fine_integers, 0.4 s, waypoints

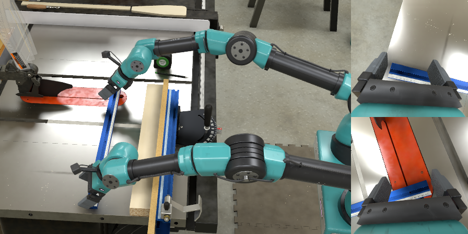R 958 -258 40, 65 0 -76, -12 -99 -10, 94. L 914 268 42, 64 5 -77, 21 -97 11, 94. Camera 522 1397 1350, 8 -76 -65, -99 -13 3
95848,-25781,4005,-28892,2225,-10750,9400,91389,26783,4212,29046,3730,10537,9400

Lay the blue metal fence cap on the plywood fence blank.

95881,-25756,2487,-28884,2233,-10775,9400,91472,26793,2685,29047,3736,10542,9400
